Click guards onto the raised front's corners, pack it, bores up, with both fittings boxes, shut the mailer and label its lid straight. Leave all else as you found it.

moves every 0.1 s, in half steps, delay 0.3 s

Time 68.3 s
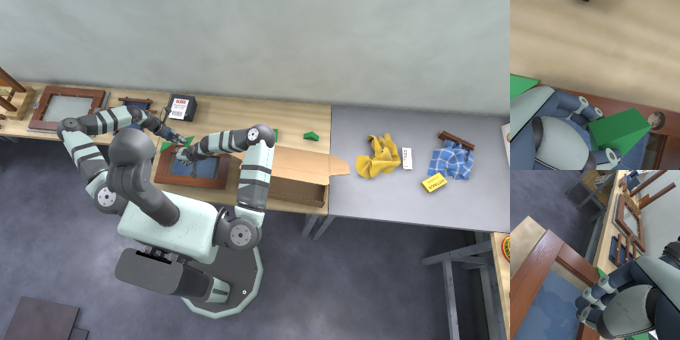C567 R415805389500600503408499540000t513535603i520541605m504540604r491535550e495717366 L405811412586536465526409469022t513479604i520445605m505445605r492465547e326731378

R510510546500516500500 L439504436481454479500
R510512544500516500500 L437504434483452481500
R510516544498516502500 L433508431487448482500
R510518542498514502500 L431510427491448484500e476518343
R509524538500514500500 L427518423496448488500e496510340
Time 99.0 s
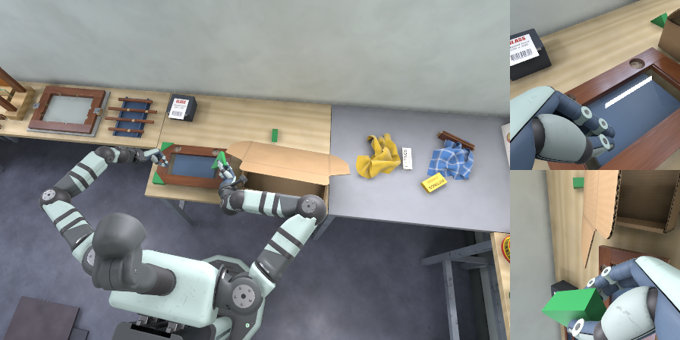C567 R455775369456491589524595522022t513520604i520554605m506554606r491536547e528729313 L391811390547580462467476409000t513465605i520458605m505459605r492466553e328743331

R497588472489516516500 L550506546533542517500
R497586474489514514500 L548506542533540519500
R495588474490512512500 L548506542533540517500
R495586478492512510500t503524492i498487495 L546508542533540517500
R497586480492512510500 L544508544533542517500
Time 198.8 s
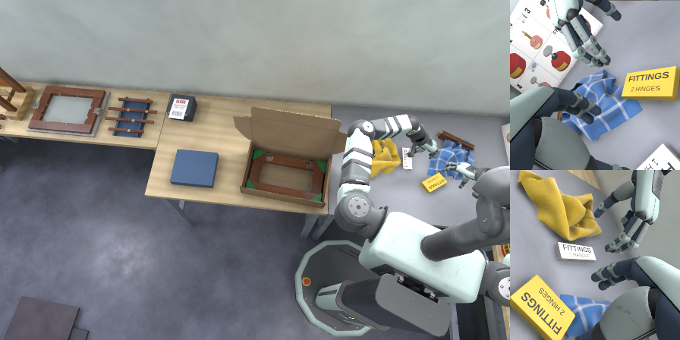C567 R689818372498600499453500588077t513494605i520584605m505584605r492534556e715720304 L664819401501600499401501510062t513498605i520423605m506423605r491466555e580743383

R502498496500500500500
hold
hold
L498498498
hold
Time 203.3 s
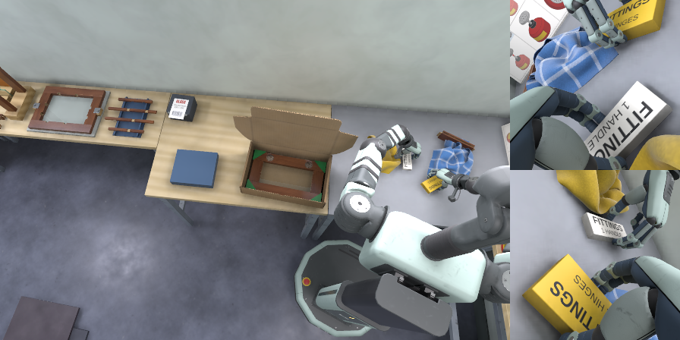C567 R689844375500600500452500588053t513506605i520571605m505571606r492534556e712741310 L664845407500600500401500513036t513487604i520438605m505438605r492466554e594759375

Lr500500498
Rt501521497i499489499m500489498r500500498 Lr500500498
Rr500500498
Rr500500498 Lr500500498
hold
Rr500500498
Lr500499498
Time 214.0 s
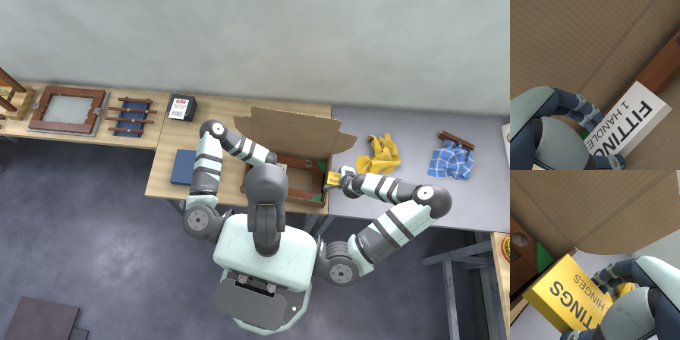C567 R574802364500600500521500598050t513508604i520570605m506570605r492536547e606702309 L504825388500600500480500402035t513486604i520438605m505439605r492464546e455732379

L498540498e500532498
L498532498e502522500
L498522498e502514500
hold
Rt502521497m499490498
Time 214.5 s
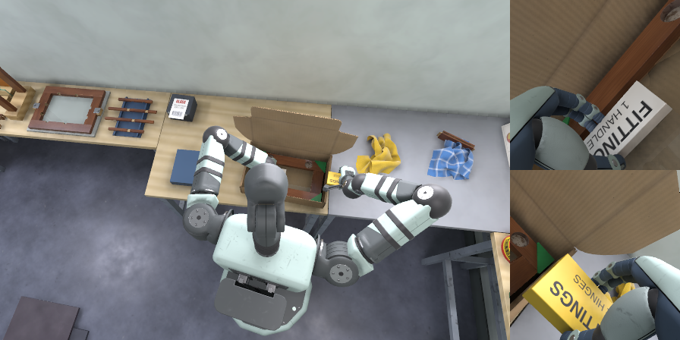C567 R574802364500600500521500598050t513508604i520570605m506570605r492536547e606702309 L504837388500600500480500402035t513486604i520438605m505439605r492464546e455740379

hold
hold
L498500498
L500506498
L500510498
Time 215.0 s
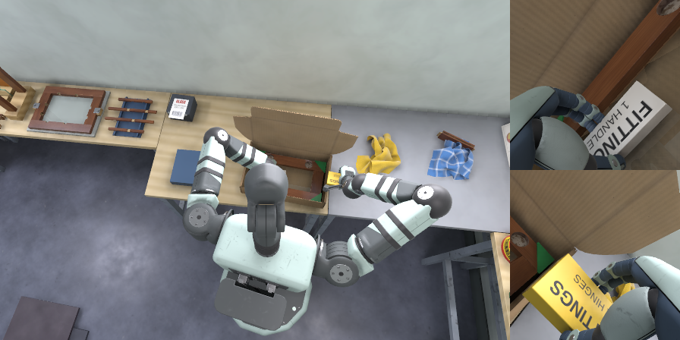C567 R574802364500600500521500598050t514508604i520570605m505570605r492536547e606702309 L504839388500600500480500402035t513486604i520438605m505439605r492464546e455742379

L498510498
L498498498
hold
hold
hold
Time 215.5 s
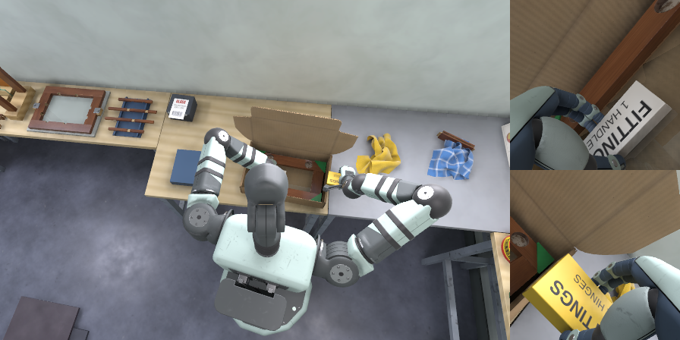C567 R574802364500600500521500598050t514508604i520570605m505570605r492536547e606702309 L504840388500600500479500402035t513486604i520438605m505439605r492464546e456743379

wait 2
Lt501481496
Lt500491499i500505500m500505499
Lt501500500i500499500m500500501
Lt500501500m500499500
hold
Lt500501500i500499500m500499499
Li500498500m500498500
Lt500505500i500495500m500494500r500500501
Lt500507500i500492500m500491500r500501504
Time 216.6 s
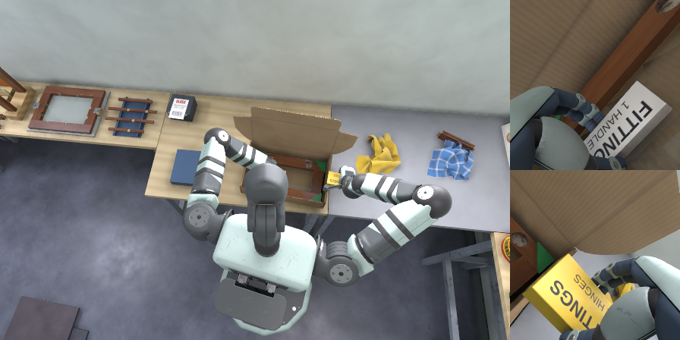C567 R574802364500600500521500598050t514508604i520570605m505570605r492536547e606702309 L504840388500600500480500402039t513488604i520437605m505437605r492464546e456743379

Li500492500m500492500r500502505
Lr500502506
Lt500501500r500501505
hold
hold
hold
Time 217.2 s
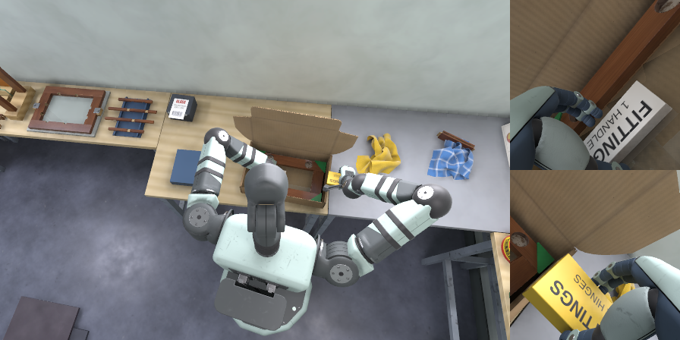C567 R574802364500600500521500598050t514508604i520570605m505570605r492536547e606702309 L504840388500600500480500402055t513495605i520427605m505427605r492466552e456743379

Rt500521497 Lr500500501
hold
hold
hold
L498488498
L498472498
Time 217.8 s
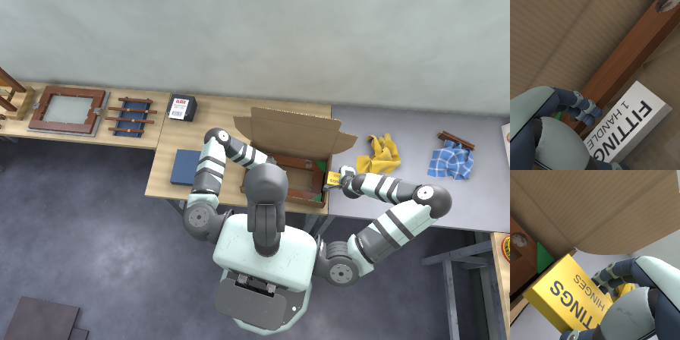C567 R574802364500600500521500598050t513508604i520570605m505570605r492536547e606702309 L504840388500600500480500402056t513495604i520427605m505427605r492467556e456743379

L498456498
L498446498
L498436498
L498426496
L496420496
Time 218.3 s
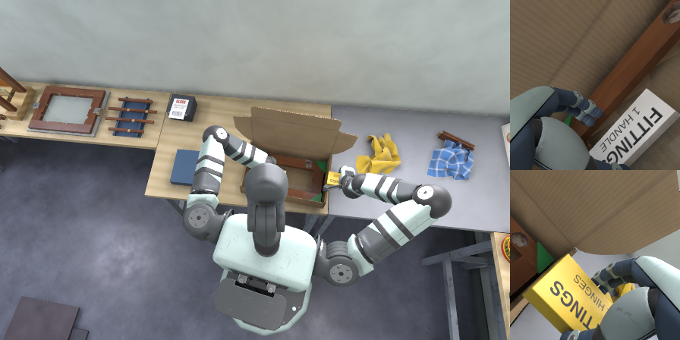C567 R574802364500600500521500598050t513508604i520570605m505570605r492536547e606702309 L504834388500600500480500402056t513495605i520427605m505427605r492467556e455739379

L492420498e478446495
R480502507 L476430497
R453508522 L454446496e456444490
R433512533 L428460499e431448487
R427512535 L408472498
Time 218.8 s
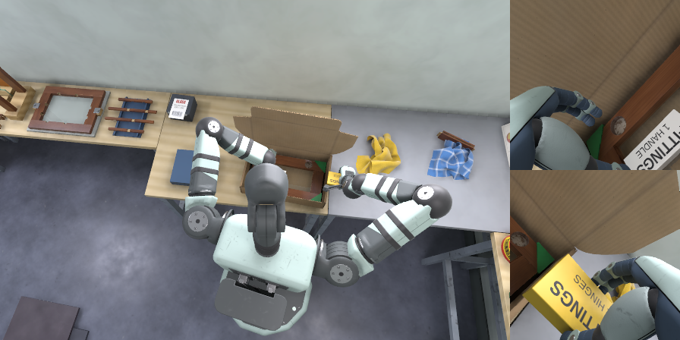C567 R574802364500600500521500598050t513508604i520570605m505570605r492536547e606702309 L503814388500600500480500402056t513495605i520427605m505427605r492467556e452725379

R425512533 L396478496
R429512531 L396480496
R431514529 L398478496
R431514529 L400478494e347532424
R431514531500498500500 L426484495
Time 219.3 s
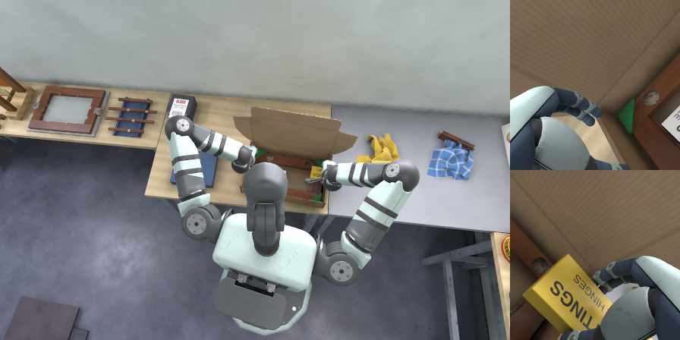C567 R556806373500600500521500598050t513508604i520570605m505570605r492536547e589702327 L481805388500600500480500402056t513495605i520427605m505427605r492467556e430715374

R433512533 L468494497
R453510524 L496498498
R484504511
hold
hold
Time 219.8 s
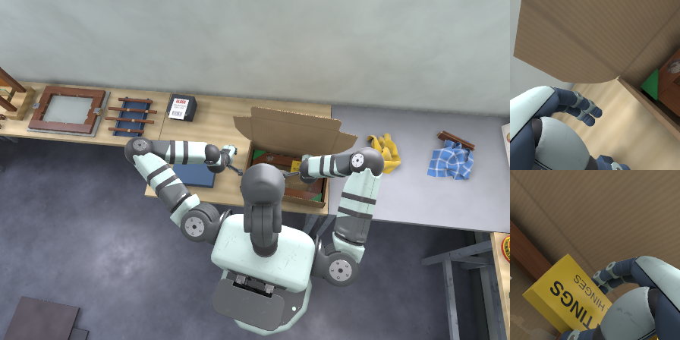C567 R536810382500600500521500598050t513508604i520570605m505570605r492536547e568707340 L462801387500600500479500402056t513495605i520427605m505427605r492467556e400720359

hold
hold
R500524498e502526510
R502550498e499546518
R504560496e495550518
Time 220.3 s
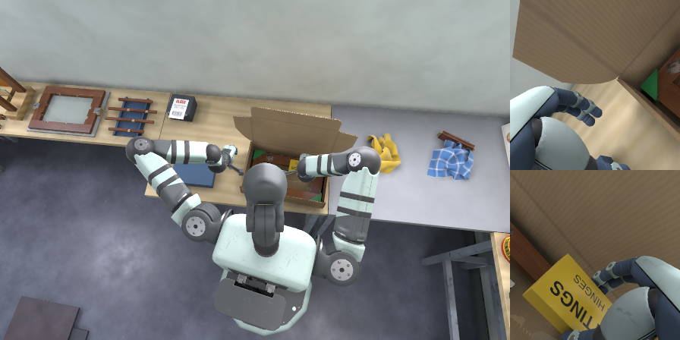C567 R536810382500600500521500598050t513508604i520570605m505570605r492536547e568707340 L463801387500600500480500402056t513495605i520427605m505427605r492467556e400720359

R504556498e493550516
R502556496e495550514
R500552496e494548512
R500548496
R502544498
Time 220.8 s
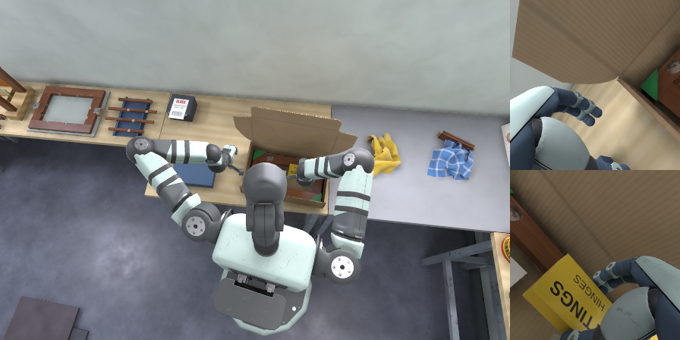C567 R536824382500600500521500598050t513508604i520570605m505570605r492536547e567717344 L463801387500600500480500402056t513495605i520427605m505427605r492467556e400720359

R502536498
R502528498
R502514496
hold
Rt502521497m500490499
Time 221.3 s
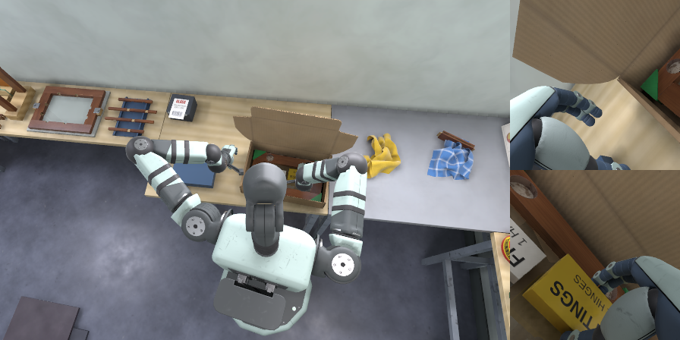C567 R536837382500600500520500598050t513508604i520570605m505570605r492536547e565730346 L463801387500600500480500402056t513495605i520427605m505427605r492467556e400720359

hold
hold
hold
R502498498
hold
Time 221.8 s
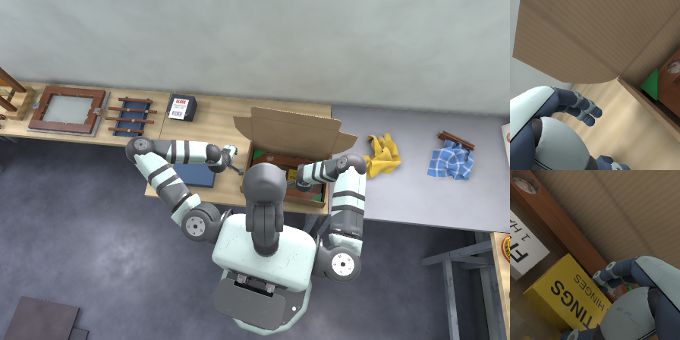C567 R536837382500600500520500598050t514508604i520570605m505570606r492536547e565730346 L463801387500600500480500402056t513495605i520427605m505427605r492467556e400720359

R502498498
R502498498
hold
R502498498500502500500
R502500498
R500506498
R500508498
R502508498
R502510498
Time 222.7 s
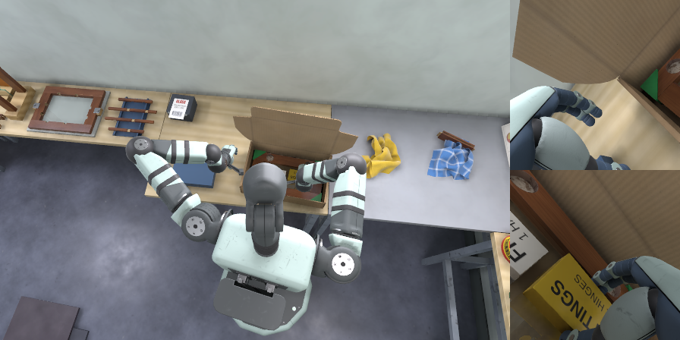C567 R537838382500600500521500598050t514508604i520570605m505570606r492536547e565731346 L463801387500600500480500402056t513495605i520427605m505427605r492467556e400720359

R500510498
R502496496
hold
hold
R500498498
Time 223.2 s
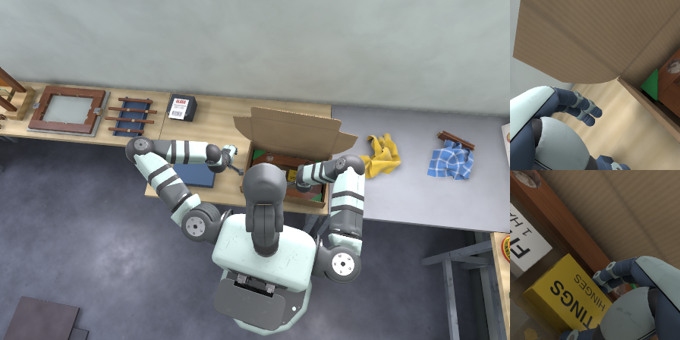C567 R537840382500600500521500598050t514507604i520570605m505570606r492536547e565732347 L463801387500600500480500402056t513495605i520427605m505427605r492467556e400720359

hold
hold
R500500498t500515499i500493500m500493499
Rt500504500i500498500m500498500
Rt500499500i500501500m500501500
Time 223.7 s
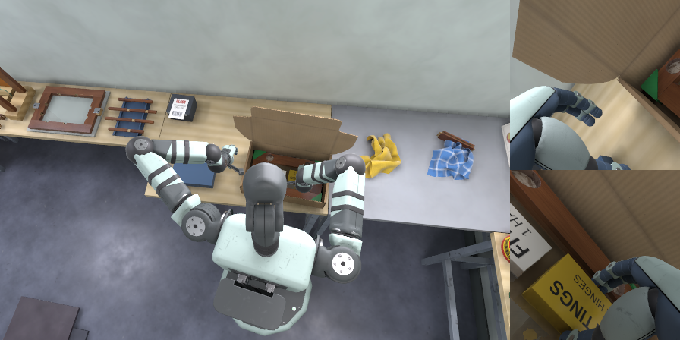C567 R537839382500600500521500598050t514507604i520570605m505570606r492536547e565732347 L463801387500600500480500402056t513495605i520427605m505427605r492467556e400720359

hold
Ri500501500m500501500
Rt500499500i500501500m500501500
Rt500497500i500504500m500504500
Rt500494500i500506500m500507500r500499503
Rt500492500i500509500m500509500r500499504
Rt499495500i500506500r500499504
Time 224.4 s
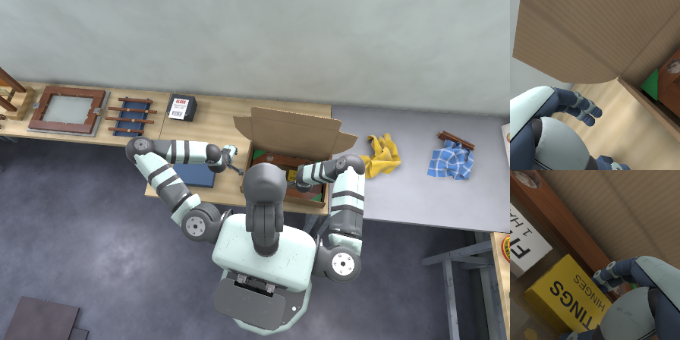C567 R537840382500600500521500598054t513505604i520572605m505572606r492536547e565732347 L463801387500600500480500402056t513495605i520427605m505427605r492467556e400720359

Rr500499505
Rr500499504
Rr500499504
Rr500500502
hold
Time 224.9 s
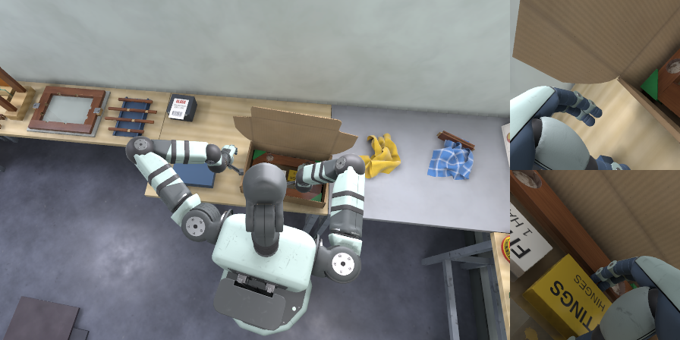C567 R537840382500600500521500598071t513497605i520581605m506581606r492534552e565732347 L463801387500600500480500402056t513495605i520427605m505427605r492467556e400720359

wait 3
R500494498
R500482498
R502468498
R502460498
R500454496
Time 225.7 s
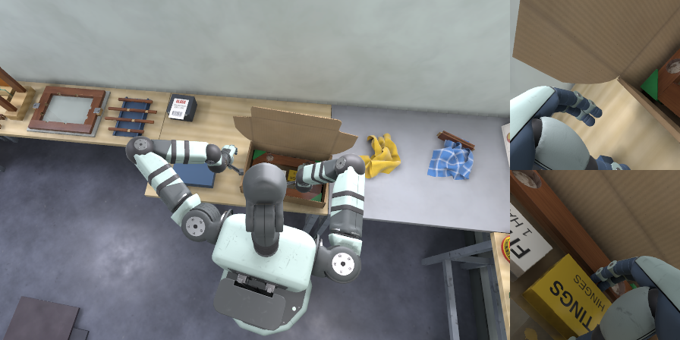C567 R537839382500600500521500598071t513497605i520581605m506581606r492534555e565732347 L463801387500600500480500402056t513495605i520427605m505427605r492467556e400720359

R500444498
R500436498
R500432498
R500430498
R500426498
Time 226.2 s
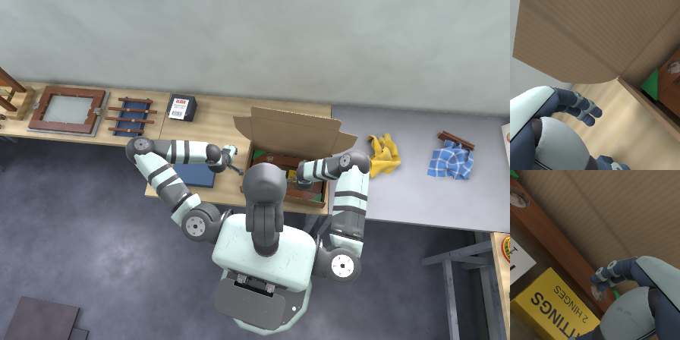C567 R537828382500600500521500598071t513497605i520581605m506581606r492534555e566722345 L463801387500600500480500402056t513495605i520427605m505427605r492467556e400720359

R500434498500498500500
R502460498
hold
hold
hold
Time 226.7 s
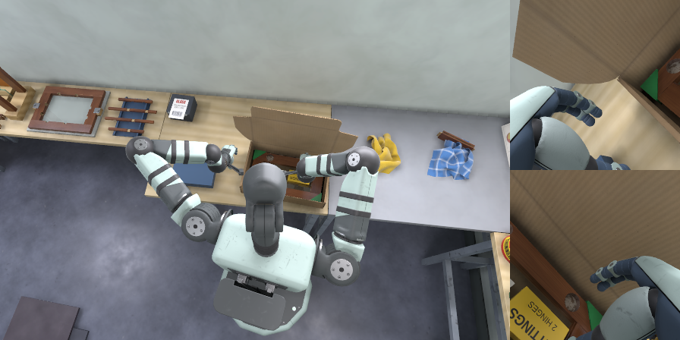C567 R536809382500600500521500598071t513497605i520581605m506581606r492534555e568706339 L463801387500600500480500402056t513495605i520427605m505427605r492467556e400720359

hold
R490492502492482508500t500502500i500498500m500499500 L502472510494504508500t500498500i500502500m500502500
R480486509485464519500t500505500i500496500m500496500e567504477 L503446522489508516500t500495500i500505500m500505500
R481482515487454525500i500496500e575512475 L507436530487510519500i500505500m500505500
R481484515491452526500t500505500i500496500m500496500e565518477 L507440532485510519500t500495500i500505500m500505500
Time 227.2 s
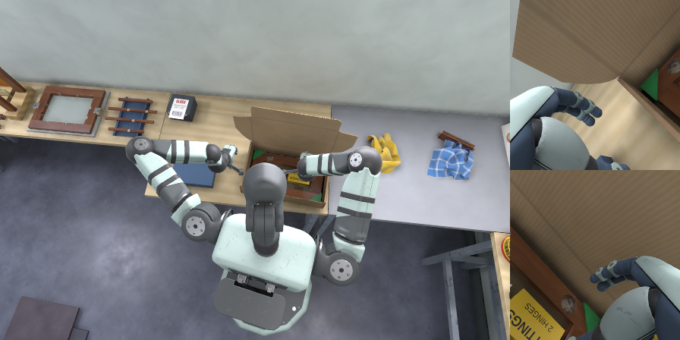C567 R537808382500600500521500598071t513497605i520581605m506581606r492534555e568706339 L463801387500600500480500402056t513495605i520427605m505427605r492467556e400720359

R476482513497454526500t500504500i500496500m500496500e553524482 L503444536483512517500t500496500i500505500m500505500
R472482513503454528500t500505500i500496500m500496500 L500448540481516515500t500496500i500505500m500505500
R472482513509456530500t500504500i500496500m500495500 L500452542478518511500t500496500i500505500m500505500
R476484511515458529500t500504500i500495500m500495500 L502456544478520507500t500496500i500505500m500505500e536466507
R478484511521462529500t500504500i500495500m500495500 L504458544480522505500t500496500i500505500m500505500
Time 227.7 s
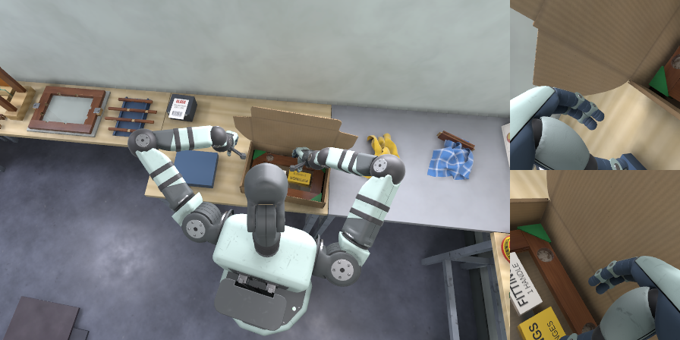C567 R529804386481597485476510597058t513504605i520574605m505576606r492534555e587710333 L463785397483597486471481406042t513489605i520435605m505434605r492467556e407707360

R476482509527466531500t500504500i500495500m500494500 L504460546480522501500t500496500i500505500m500506500
R476484509533472529500t500504500i500495500m500494500 L500466544482522495500t500496500i500505500m500506500
R476484509537476529500t500504500i500495500m500494499 L498468542486524491500t500495500i500505500m500506500
R474484507541482526500t500504500i500495500m500494499 L498470540487524486500t500495500i500505500m500506500
R474484507545488524500t500504500i500495500m500494500 L500470540489524484500t500495500i500505500m500506500
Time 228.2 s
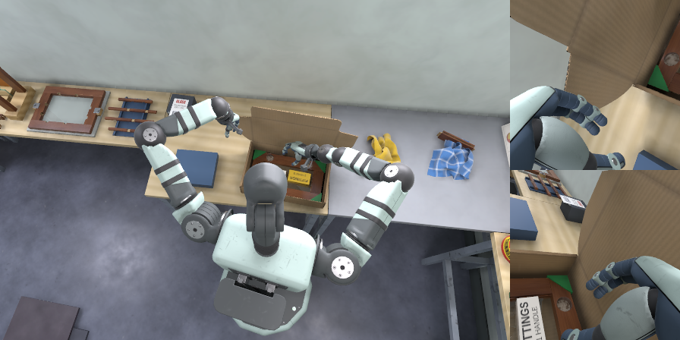C567 R522800389462592489445486582046t513510605i520568605m505569606r492534555e594719331 L463775408475593472456463418029t513483605i520442605m505442606r492467556e415701362

R476486507549494522500t500504500i500495500m500495500 L499474538495524482500t500495500i500505500m500506500
R476486505551498520500t500504500i500494500m500495500 L499478536499524480500t500495500i500505500m500506500
R474486505551504516500t500505500i500494500m500495500 L497482532501522480500t500495500i500505500m500506500
R472488505551510512500t500505500i500494500m500495500 L495484532501522478500t500495500i500505500m500505500
R474490503548516508500t500505500i500494500m500495500e486566503 L497488530503520478500t500495500i500506500
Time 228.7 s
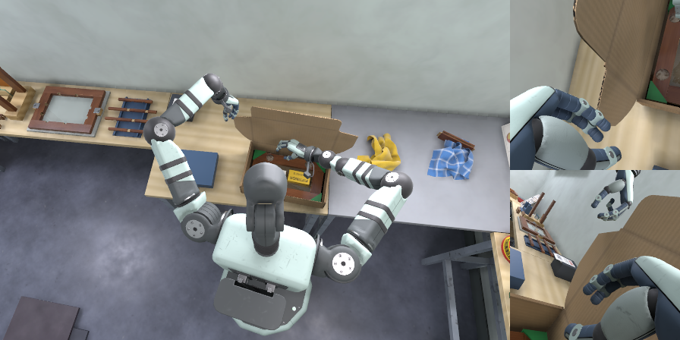C567 R513796393440577520442441556030t513516605i520559605m505559605r492534555e598736330 L463767421481593467433463436012t513476605i520450605m505452606r492467556e421701365

R474490503548520506500t500505500i500494500m500495500e480568503 L497494528507520478500t500495500
R474490503548524502500t500505500i500494500m500495500e470566507 L497502526509520478500t499494499
R474488505546528500500t500505500i500494500m500495500e462564509 L497508526509518478500t499494500
R474490505544532496500t500505500i500494500m500495500e456564508 L499516524511518476500t500497499i499502499m500502499
R476492503540532494500t500505500i500494500m500495500 L499518522511516478500t501492497i499505498m499505497r500500498
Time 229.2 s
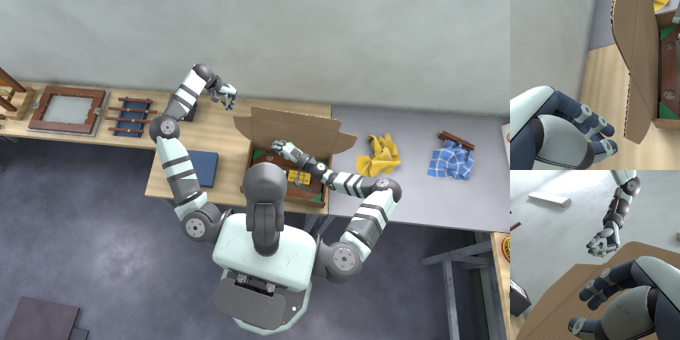C567 R507792396437556554453417531016t513522605i520551606m505552605r492534555e595750331 L462764429493596472417479449000t513469605i520457606m505458606r492467556e423704367

R486494501526520495500t500506500m500495500 L498512512508508488500t501493497i499504498m500504497
Rt500506500 L502502502504502496500t500496499i500502499m500502499r500500497
Rt500506500
Rt500503499m500499499 L504498494r500500498
R500498498t500507497i499498499m500497498r500500499 L502502494r500499498
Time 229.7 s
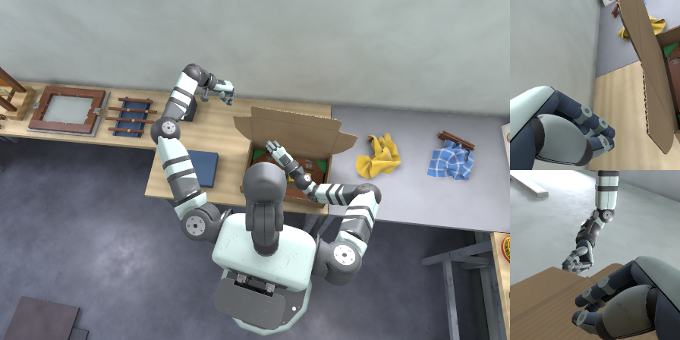C567 R500789398455532584456411511000t513530605i520542606m505544606r492534555e585764333 L462768436508598480408499461000t513465604i520459605m505459605r492466554e421711370

R500496512t500504498i499499499m500498499 L512516494
R505494524t500505498m500498499r500500498 L524532493
R509494530t501505499r500500498 L532540493
R509494530r500500498 L534540491
R509492530r500500498 L534538489
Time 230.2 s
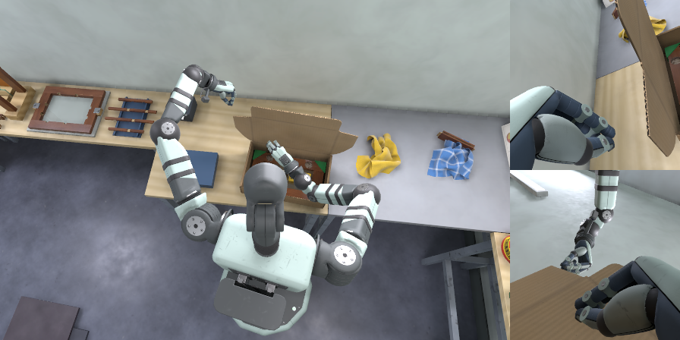C567 R501789400456531584456411510000t512533604i519539605m506541605r492534555e585764334 L464771436508598481408500461000t513465604i520459605m505458605r492466551e420713370

R507492530r500501498 L532538489
R507492528 L524532487
R509494526502500500500 L513524483
R505496516 L501510478
L491502472
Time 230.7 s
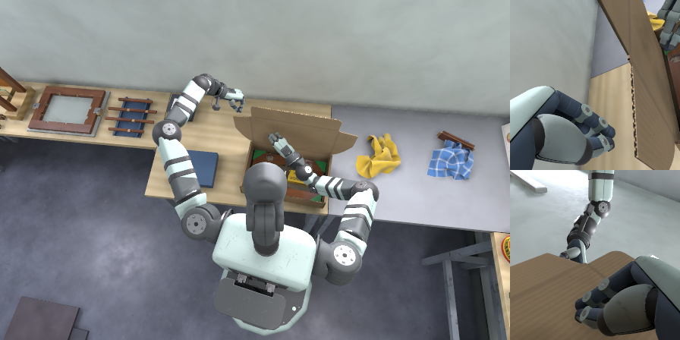C567 R503787408456532584456411510000t512533605i519539605m506541605r492534552e583762335 L471781434508598481408500461000t513465604i520459605m505458605r492465551e420717372

L485498469500498500500
L485498469500492500500e465508483
L489498468500482500500e459514480
R504498498t501505498i501501500 L493500468500474500500
L497498466500468500500
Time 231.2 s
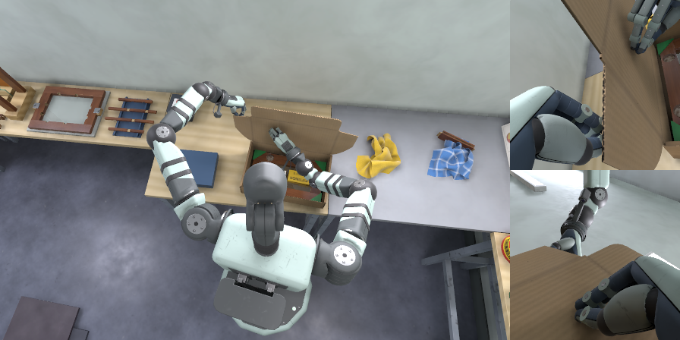C567 R503787412455531584456411509000t512533605i519539605m506541605r492535551e582762336 L471784428508598481409500460000t513465604i520459605m505458605r492465551e412719368

L499498466500466500500t501494498i498505498m499506498
L503498464500466500500t502487495i497509497m499509496
L507498464500466500500t502482491i497510496m499509494r500499498
L513498465500466498500t502483492i497509496m499507495
Rt500504499 L515498465500466498500t501488495i497507497m499505497
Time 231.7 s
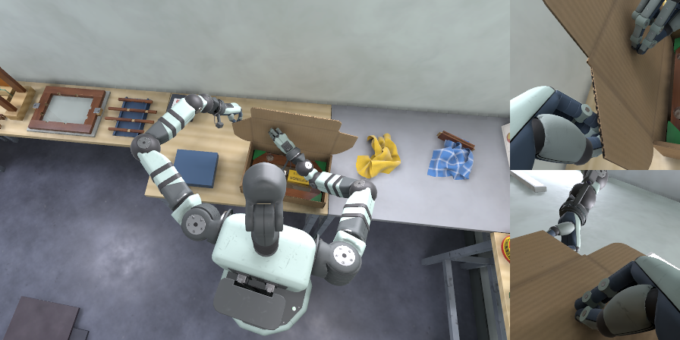C567 R503787412455531584456411509000t512533604i520539605m506541604r492535551e582762336 L469784420513598484423500437000t513465604i520458605m505459605r492465551e400722360

L519498467500466500500t502485493i496509496m499507496r500500499
L523498469498466500500t502485493r500499498
L527500471498466500500
L529500475498466500500
L531500477500466500500t502488495i498508497m500505497r500500499
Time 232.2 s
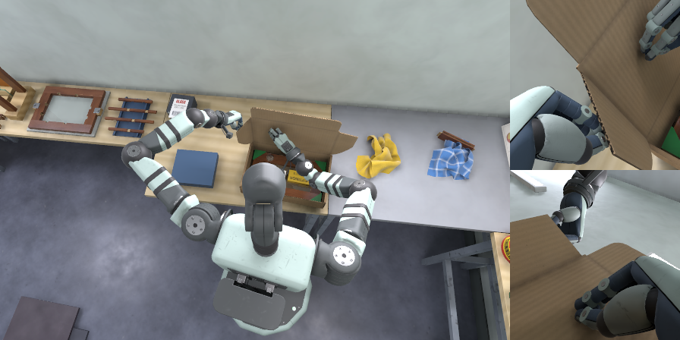C567 R503787412455531584456411509000t512533604i520539605m506541604r492535551e582762336 L471784414517598489445501417000t513462603i520458605m505461604r492465549e396723356

L531498479500470500500t500497498i500504498m500501499r500499498
L533498483500478500500t500501500i501502499m501499500r500500499
L534498487500486500500m500499500r500501502
L524498491t500499499i501499500r500502503
Lr500501503
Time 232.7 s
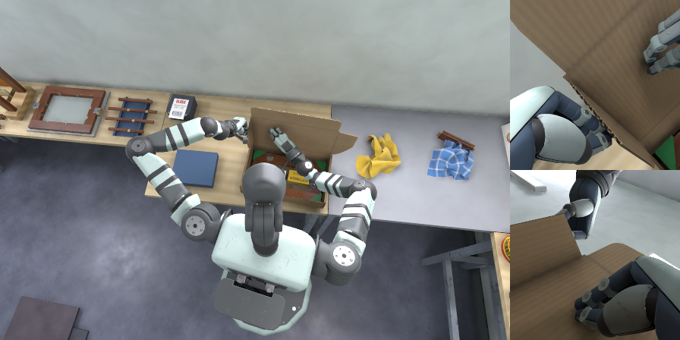C567 R503787412456531584456411510000t512533605i520539605m506541604r492535551e582762336 L478784408520598495475500403000t512463603i519459605m504460604r492463546e403718362

Rt501505499i499500500 Lr500501502
Lr500500502
R502498488 L500498498500502500500
R510502448 L472498499500518500500r500500501e461526478
R520504405i500499500 L440496498500532500500t500498499e428542451
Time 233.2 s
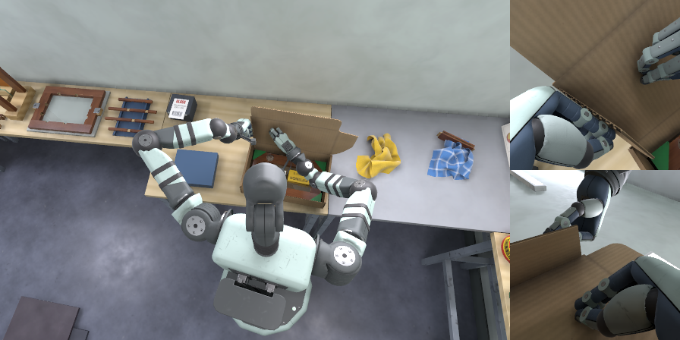C567 R504787413456531584456411510000t512533605i519540605m506541605r492535551e582762336 L482784407520598496479500402000t512465603i520461605m504459605r492465549e406716363

R522488393500498498500i501500500 L421488483500522500500
R518464405500496496500e557470472 L423482467500504500500
R517430429502490492500i500498499e557438478 L438482460502492500500
R520400449503486486500e559402478 L454486460502490500500
R524388461503482480500 L483490467504500500500
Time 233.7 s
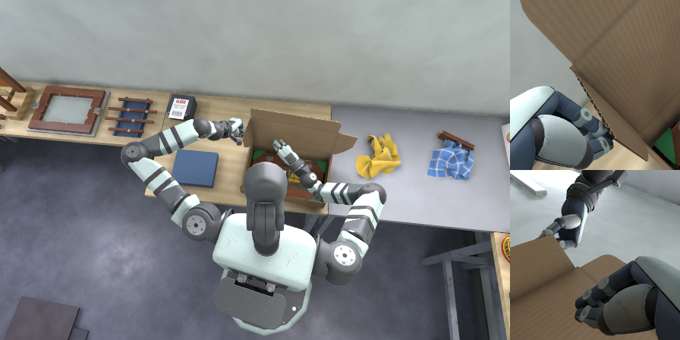C567 R507785394455532584455411509000t512534605i520541605m506541605r492535551e593758330 L469783405520598493465500406000t512465603i520460605m504459604r492465551e391724350

R531388465501480476500 L509494476506514498500m501501500
R543392470497476470500 L535498483510528496500
R553396474495474464500 L556502488514538495500
R561412482488476460500 L564504490516540493500
R572422491480478457500 L566506491518542491500
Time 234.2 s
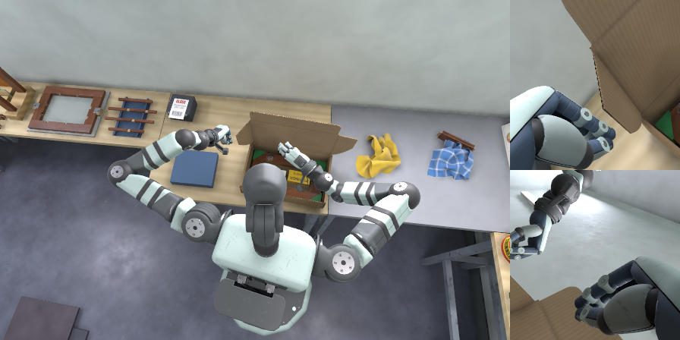C567 R514759382450539577439421500000t513534605i520541605m506542605r492535551e609724318 L463780397521598496462505408000t512465603i520460605m505459605r492465551e385729343

R578436503474482455500 L568506491520542489500
R580450509468490457500 L566506491522540487500
R581462513462498459500 L566508491523538485500
R583470517460506462500 L568508491525536483500
R583478519459512468500 L572508489527532479500t500498500
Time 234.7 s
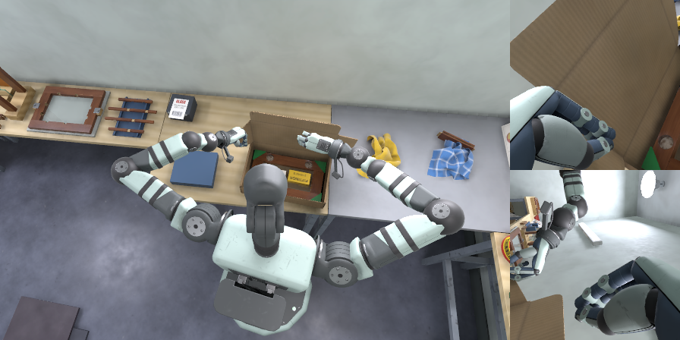C567 R531741379456565561416446496000t513534605i520541605m506542605r492535551e611700298 L479781395527596502434520428000t512466603i520460605m505460605r492465551e387728347

R583484521457520474500 L572508489529530477500t500499500m499500500
R583494525455526480500 L572508489531526477500t500498499
R585504529457530484500 L574508489533522475500e540538544
R585520535460534492500 L578510487535516471500
R586536541464538497500 L578510487535512471500
